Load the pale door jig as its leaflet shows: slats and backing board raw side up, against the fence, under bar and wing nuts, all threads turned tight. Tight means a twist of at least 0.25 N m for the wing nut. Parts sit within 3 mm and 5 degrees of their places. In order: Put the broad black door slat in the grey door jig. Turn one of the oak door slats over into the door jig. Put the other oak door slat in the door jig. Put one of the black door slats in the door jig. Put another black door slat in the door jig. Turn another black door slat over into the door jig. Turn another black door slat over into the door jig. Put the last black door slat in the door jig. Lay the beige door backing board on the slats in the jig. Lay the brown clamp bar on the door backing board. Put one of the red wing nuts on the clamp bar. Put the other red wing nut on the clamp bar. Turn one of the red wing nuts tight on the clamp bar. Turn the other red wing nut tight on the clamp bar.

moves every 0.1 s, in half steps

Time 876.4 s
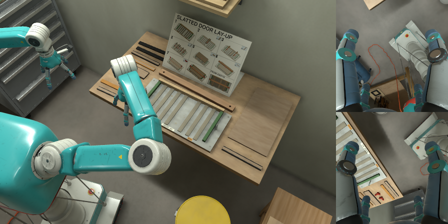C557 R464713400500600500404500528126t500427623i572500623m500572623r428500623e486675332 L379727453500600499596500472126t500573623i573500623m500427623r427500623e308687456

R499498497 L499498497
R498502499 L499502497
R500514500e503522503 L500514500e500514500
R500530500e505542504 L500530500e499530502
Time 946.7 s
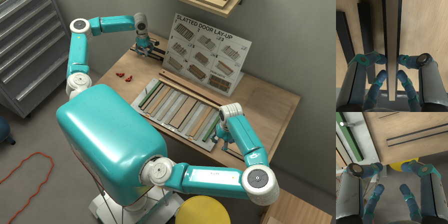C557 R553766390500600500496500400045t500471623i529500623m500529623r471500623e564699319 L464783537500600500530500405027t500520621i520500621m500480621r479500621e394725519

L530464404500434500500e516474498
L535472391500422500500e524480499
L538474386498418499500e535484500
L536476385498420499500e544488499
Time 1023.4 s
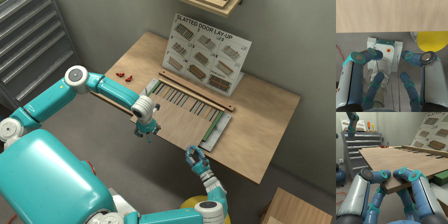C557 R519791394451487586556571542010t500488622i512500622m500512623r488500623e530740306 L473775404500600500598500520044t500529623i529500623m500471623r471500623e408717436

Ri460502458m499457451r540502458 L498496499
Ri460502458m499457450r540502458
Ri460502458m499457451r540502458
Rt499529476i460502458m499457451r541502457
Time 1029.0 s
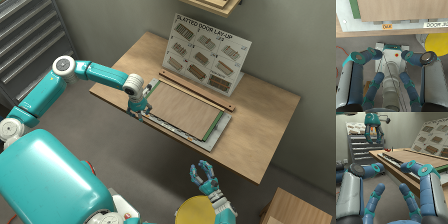C557 R525781369451487586556571542042t500472623i528500623m500528623r473500623e530729284 L460772430501600500599499516045t500529623i530500624m500471623r471500623e390715451

L375486529499506502500
L375488529499506502500
L375486529499506502500
L375486529499506502500
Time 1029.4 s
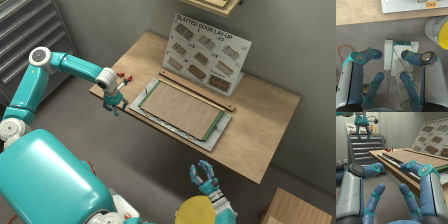C557 R525781369451487586556571542042t500472623i528500623m500528623r473500623e530729284 L433770437501600500599499511045t500529623i530500624m500471623r471500623e364713461

L375486529499506502500
L377488528500506500500
L382488528502506501500e374486484
L402488521
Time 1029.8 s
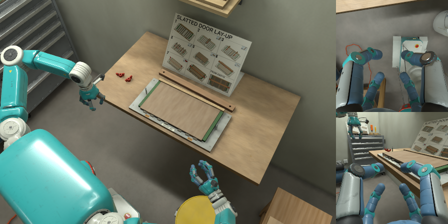C557 R525781369451487586556571542042t500472623i528500623m500528623r473500623e530729284 L406767443501600500600499507045t500529623i530500624m500471623r471500623e335711461

L431490514499502502500
L461494510499502502500
L483498504
hold
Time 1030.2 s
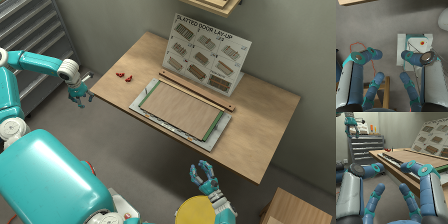C557 R525781369451487586556571542042t500472623i528500623m500528623r473500623e530729284 L396766445500600500600500506045t500529623i530500624m500471623r471500623e325710457

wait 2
L500496500
hold
R500498500
R502498505498502499500
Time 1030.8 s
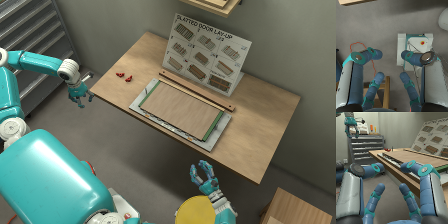C557 R525781369451487586556571542042t500472623i528500623m500528623r473500623e530729284 L396766445500600500600500506045t500529623i530500624m500471623r471500623e325710458

R503496512496506500500
R507494520495508502500
R511494526493510501500
R514494534490514502500e499494502
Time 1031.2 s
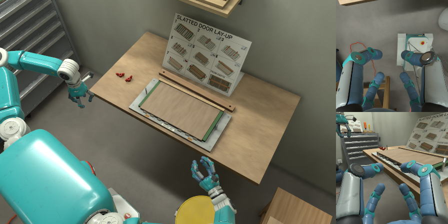C557 R527781374457491590558574534042t500472623i528500623m500528623r473500623e530729285 L396766445500600500600500506045t500529623i530500624m500471623r471500623e325710458

R514492539488516503500e499494497
R518492540485518505500e499494497
R519492543482520506500e499494497
R521490544482522507500e499494497
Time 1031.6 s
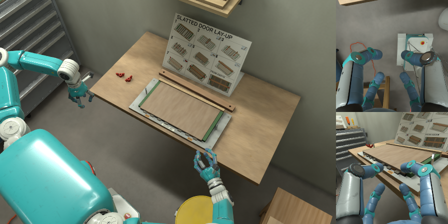C557 R532780384470501595558579517042t500472623i528500623m500528623r473500623e530727285 L396766445500600500600500506045t500529623i530500624m500471623r471500623e325710458

R521488544481522509500e499490497
R521486544477524512500e499490502
R516486539475524513500e499490497
R513486536474524515500e499492497
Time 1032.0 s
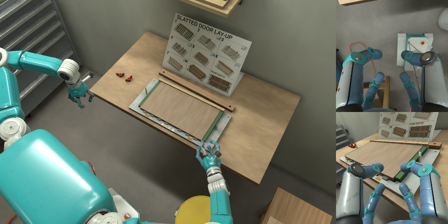C557 R536778393486516598551585493042t500472623i528500623m500528623r473500623e530725285 L396766445500600500600500506045t500529623i530500624m500471623r471500623e325710458

R509486530472524519500e499490502
R503486523470524520500e498486499
R496484516468522519500e498486499
R487486510467520521500e501490498
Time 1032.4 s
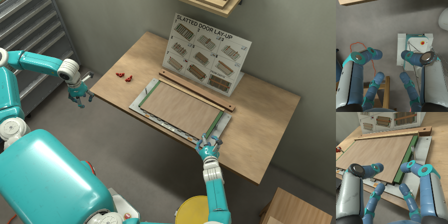C557 R536776398498537593535587466042t500472623i528500623m500528623r473500623e529723284 L396766446500600500600500506045t500529623i530500624m500471623r471500623e325710458

R480484500465518522500
R473486491463516521500e498490499
R468480484464514519500e497484501
R461482475462512519500e498490499
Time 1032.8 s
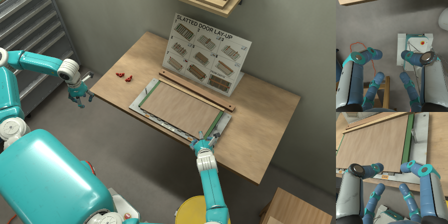C557 R531774396500559581519580443042t500472623i528500623m500528623r473500623e529720284 L396766445500600500600500506045t500529623i530500624m500471623r471500623e325710458

R456480466460510518500e498490495
R451480457461508516500e497488497
R451476451460506513500e497484497
R452474445460506511500e497486497
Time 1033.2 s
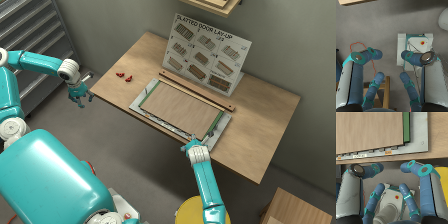C557 R520769385496582557505557418042t500472623i528500623m500528623r473500623e528717283 L396766445500600500600500506045t500529623i530500624m500471623r471500623e325710458

R454472439462504508500e497490497
R458472436464500504500e497494501
R462472436464500502500e497490501
R466470436465500500500e498490499
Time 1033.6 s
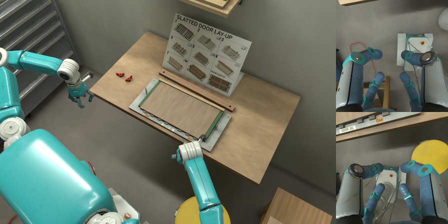C557 R512765373494593536503536407042t500472623i528500623m500528623r473500623e528715282 L396766445500600500600500506045t500529623i530500624m500471623r471500623e325710458

R472470438468500499500e498492499
R476472440470498498500e498494499
R480472446473498497500e498492499
R484476452478498495500e498494499
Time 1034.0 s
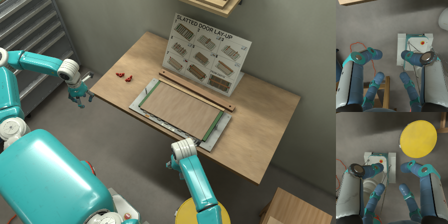C557 R507759358496599513504513401042t500472623i528500623m500528623r473500623e527713281 L396766445500600500600500506045t500529623i530500624m500471623r471500623e325710458

R486478457480498496500e498494499
R490480463484500497500e499496497
R495484472486500496500e500498500
R496488479491498496500
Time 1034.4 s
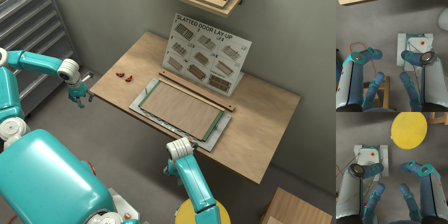C557 R505756350499600501505501400042t500472623i528500623m500528623r473500623e527712281 L396766445500600500600500506045t500529623i530500624m500471623r471500623e325710458

R497492488
R498494495498500499500
hold
hold
